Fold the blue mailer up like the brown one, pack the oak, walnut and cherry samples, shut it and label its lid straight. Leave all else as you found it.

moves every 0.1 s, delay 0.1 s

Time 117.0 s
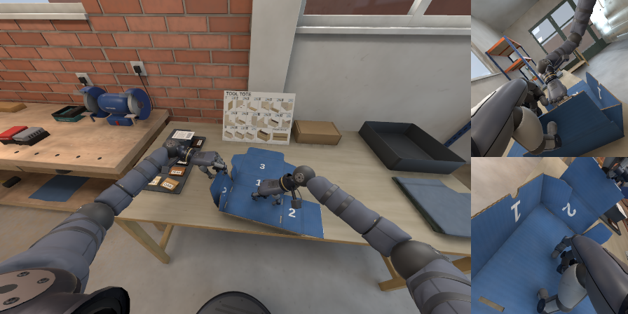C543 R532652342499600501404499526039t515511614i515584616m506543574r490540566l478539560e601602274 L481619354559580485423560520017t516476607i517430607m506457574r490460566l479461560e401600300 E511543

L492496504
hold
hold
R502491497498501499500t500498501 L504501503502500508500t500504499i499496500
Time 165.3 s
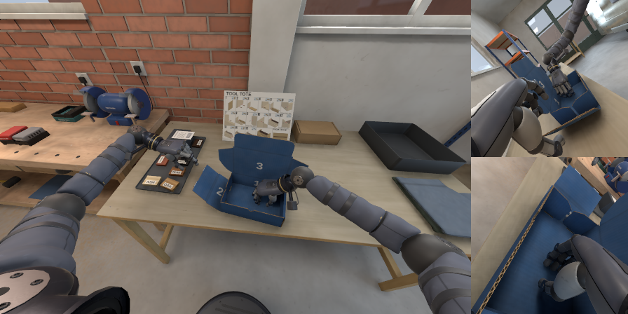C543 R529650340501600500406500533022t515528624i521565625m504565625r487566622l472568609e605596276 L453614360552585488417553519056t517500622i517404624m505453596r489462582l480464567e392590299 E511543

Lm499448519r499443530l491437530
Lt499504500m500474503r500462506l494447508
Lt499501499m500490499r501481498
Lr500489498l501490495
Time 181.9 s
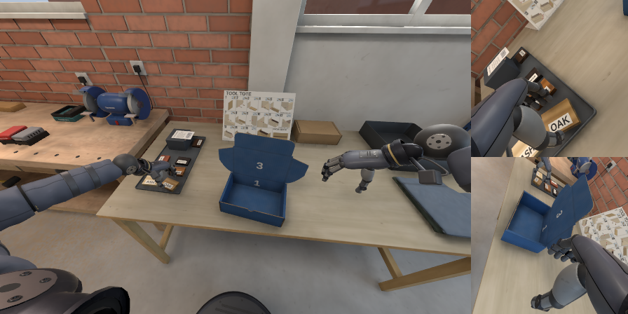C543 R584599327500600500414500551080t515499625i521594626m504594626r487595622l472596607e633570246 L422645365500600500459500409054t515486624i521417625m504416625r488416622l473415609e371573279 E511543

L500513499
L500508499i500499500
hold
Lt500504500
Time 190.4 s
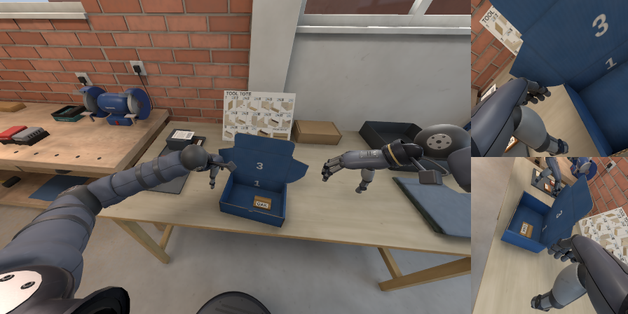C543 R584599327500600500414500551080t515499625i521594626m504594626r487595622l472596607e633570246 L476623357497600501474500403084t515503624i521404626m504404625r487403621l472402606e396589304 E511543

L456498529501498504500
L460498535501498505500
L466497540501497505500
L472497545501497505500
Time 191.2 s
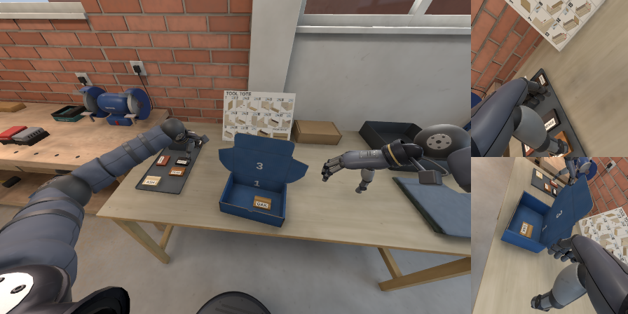C543 R584599327500600500414500551080t515499625i521594626m504594626r487595622l472596607e633570246 L448620393483599502482499402084t515503624i521404626m504404625r487403621l472402606e398582308 E511543

L480500548502497505500
L483511541502498505500
L487522531501498504500
L493518517
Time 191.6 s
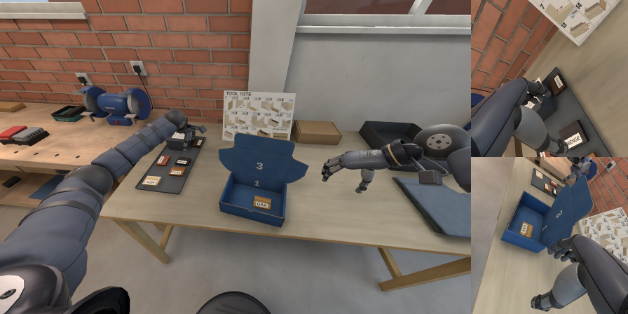C543 R584599327500600500414500551080t515499625i521594626m504594626r487595622l472596607e633570246 L440624410477597502485499401084t515503624i521404626m504404625r487403621l472402606e408582315 E511543

hold
R500500499 L501500500
hold
hold
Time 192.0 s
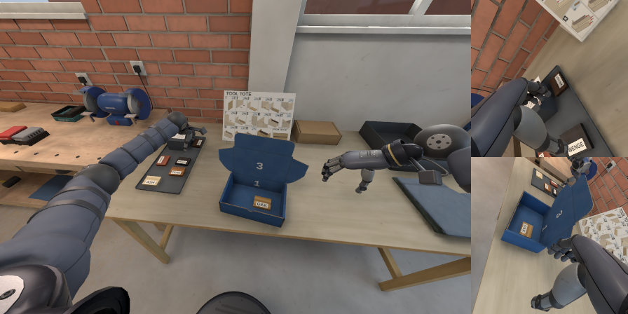C543 R584599327500600500414500551080t515499625i521594626m504594626r487595622l472596607e633570246 L440626412476597503486500401084t515503624i521404626m504404625r487403621l472402606e409582316 E511543

hold
L501501500
hold
hold
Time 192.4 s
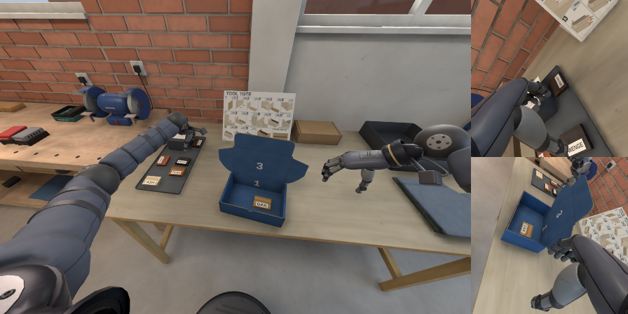C543 R584600327500600500414500551080t515499625i521594626m504594626r487595622l472596607e633570246 L440626412476597503486500401084t515503624i521404626m504404625r487403621l472402606e409582316 E511543

L500500500
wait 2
B504500500
B516500500
B532500500
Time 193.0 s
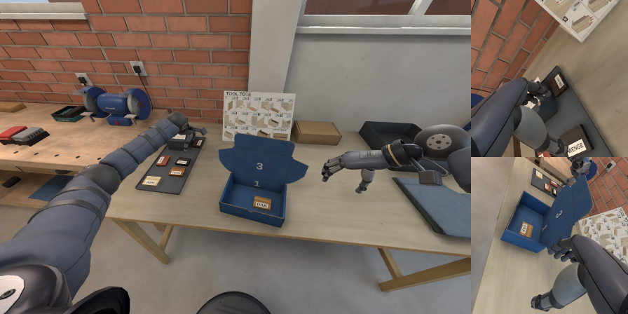C543 R584599328500600501414500551080t515499625i521594626m504594626r487595622l472596607e634570248 L440626413476597504486500401084t515503624i521404626m504404625r487403621l472402606e410582317 E511543

B545500499
B551500499
B551500500
B545500500
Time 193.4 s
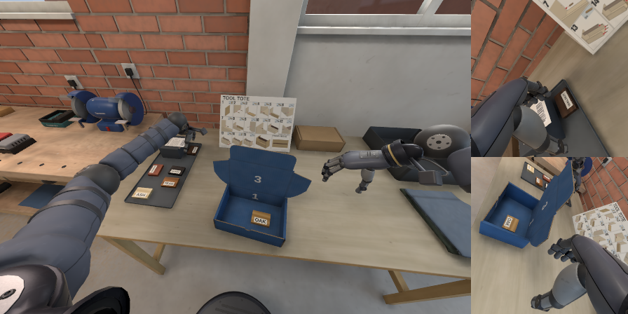C543 R584600327500600500414500551080t515499625i521594626m504594626r487595622l472596607e633570245 L440627411476597503486499401084t515503624i521404626m504404625r487403621l472402606e409582314 E511543

L499497497501500500500 B532500500
L499497497 B516500500
hold
hold
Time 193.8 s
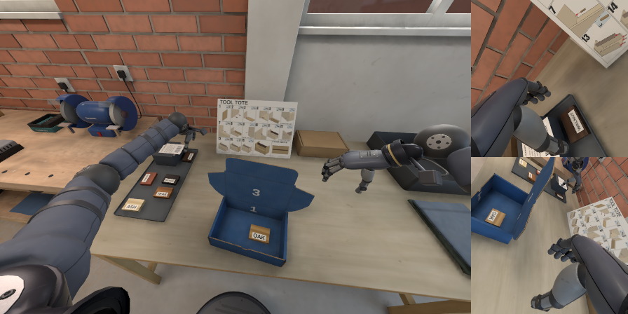C543 R584600327500600500414500551080t515499625i521594626m504594626r487595622l472596607e633570245 L440627412476597503486500401084t515503624i521404626m504404625r487403621l472402606e409582315 E511543

hold
hold
hold
L498518502
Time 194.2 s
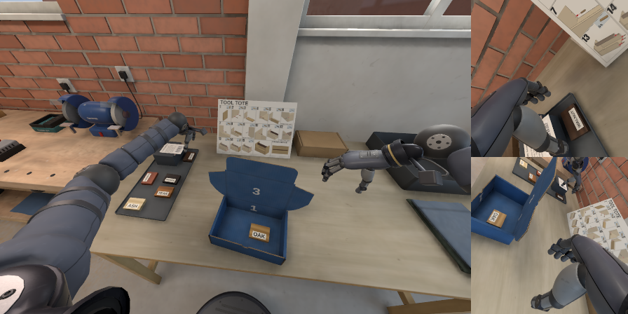C543 R584600327500600500414500551080t515499625i521594626m504594626r487595622l472596607e633570246 L440626412476597503486500401084t515503624i521404626m504404625r487403621l472402606e409582315 E511543

L495533501
L493541501
L494538503
L497528502
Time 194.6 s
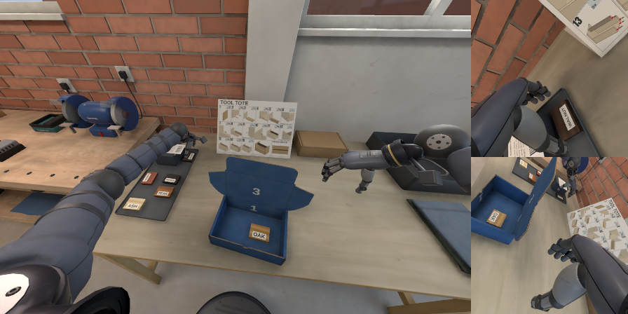C543 R584599327500600500414500551080t515499625i521594626m504594626r487595622l472596607e633570246 L438642413476597503486500401084t515503624i521404626m504404625r487403621l472402606e412588315 E511543

L498516501
L499509500
L499508499
L498508500
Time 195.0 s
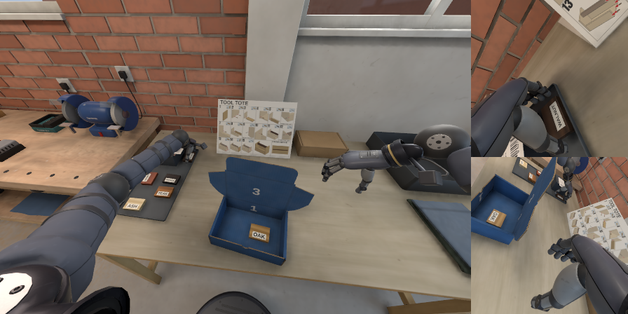C543 R584600327500600500414500551080t515499625i521594626m504594626r487595622l472596607e633570246 L437647413476597504486500401084t515503624i521404626m504404625r487403621l472402606e413590314 E511543

L498509501
hold
hold
hold
Lt500491500i500508500m500508500r500509500l500507503
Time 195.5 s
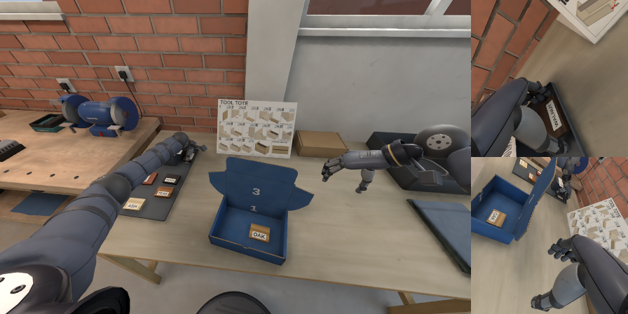C543 R584600327500600500414500551080t515499625i521594626m504594626r487595622l472596607e633570246 L437649414476597504486500401085t515503624i521403626m504404625r487403621l472402606e414590314 E511543

Lt500497500i500501500m500501500r500506500l500505502
Lt500492501i500504501m500502500r500505500l500505502
Lt501486501i500508501m500504500r500504500l500504501
Lt501481500i500511500m500507500
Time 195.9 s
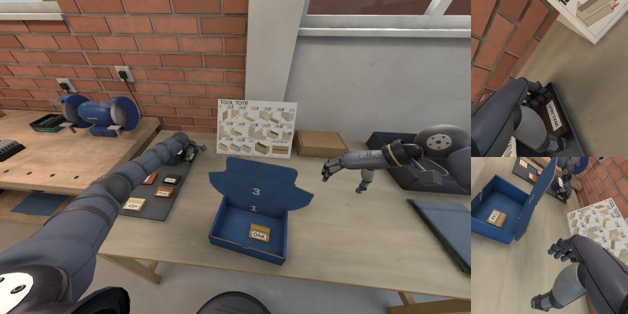C543 R584600327500600500414500551080t515499625i521594626m504594626r487595622l472596607e633570246 L437649414476597504486501401072t515495625i520407626m504407625r487410621l473410609e414590314 E511543

hold
L500502499l500497499
Lt500486498i500510500m501507499r500502500
Lr500503500l499496499
Lt500485498i500511500l499498499
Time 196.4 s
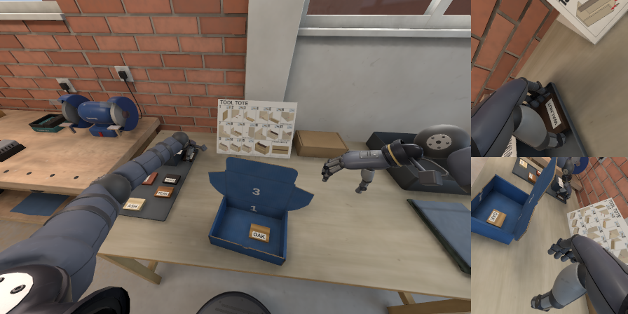C543 R584600327500600500414500551080t515499625i521594626m504594626r487595622l472596607e633570246 L437649414476597504486500401067t515492625i520409625m504409625r487412621l473412609e414590314 E511543

hold
hold
L499495500t500484499l500502501
L501487499
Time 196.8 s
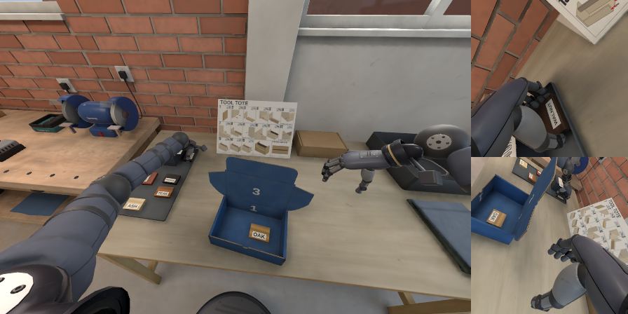C543 R584600327500600500414500551080t515499625i521594626m504594626r487595622l472596607e633570246 L437649413476597504486501401067t515492624i520410625m504410625r487414621l472410609e414590314 E511543

L512478498
L523473497l500499500
L523467498
L515462498e499485507
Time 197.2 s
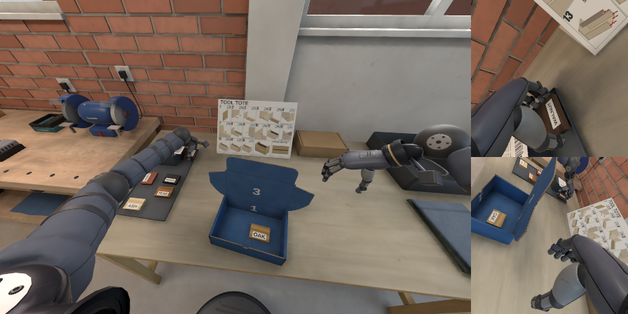C543 R584599327500600500414500551080t515499625i521594626m504594626r487595622l472596607e634570246 L443640413476597504486500401067t515492624i521410625m504410625r487414621l473412610e414588316 E511543

L507460499e496482507
L504462499
L502476499
hold
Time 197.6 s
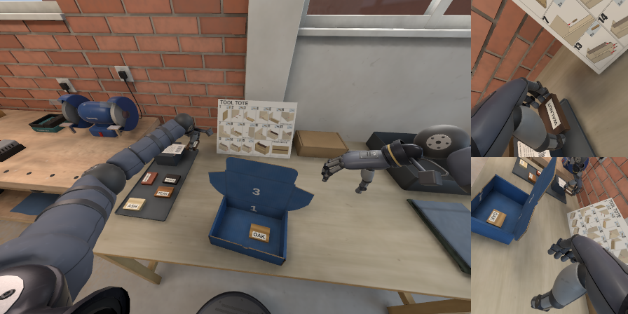C543 R584600327500600500414500551080t515499625i521594626m504594626r487595622l472596607e633570246 L446624412476597504486500401067t515492624i521410625m504410625r487414621l473411609e412581317 E511543

hold
hold
hold
hold
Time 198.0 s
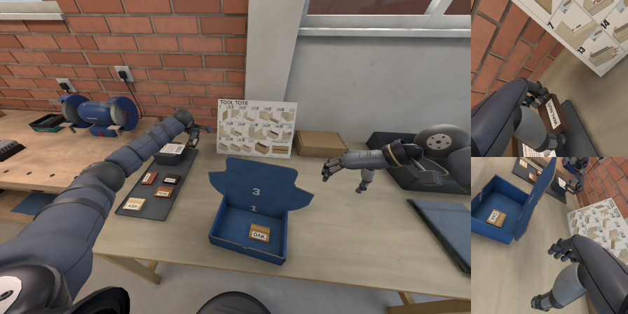C543 R584600327500600500414500551080t515499625i521594626m504594626r487595622l472596607e633570246 L446623412476597504486500401067t515492624i521410625m504410625r487414621l473411609e412581317 E511543

hold
L499499499
hold
hold
hold
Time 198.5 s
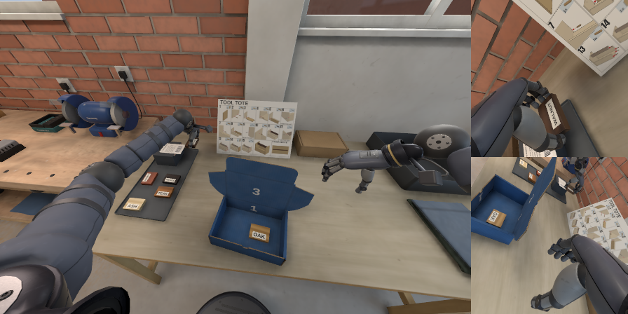C543 R584600327500600500414500551080t515499625i521594626m504594626r487595622l472596607e633570246 L446623412476597504486500401067t515492624i521410625m504410625r487414621l473411609e412581317 E511543

B499500500
B491500500
B476500500
B461500500
B451500500
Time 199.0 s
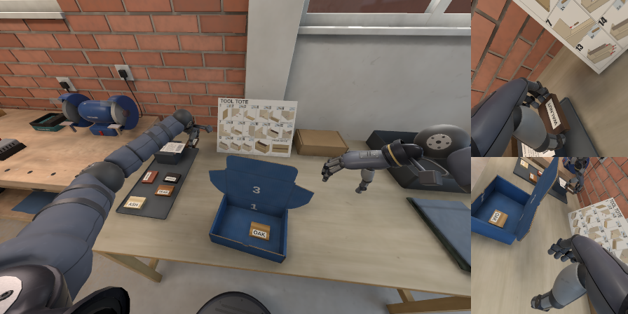C543 R583600326500600499414501551080t515499625i521594626m504594626r487595622l472596607e632570241 L446624411476597503486499401067t515492624i521410625m504410625r487414621l473411609e411581312 E511543

Lt501484499m499507499r501500500 B447500500
L499497496 B450500500
B460500500
B475500500
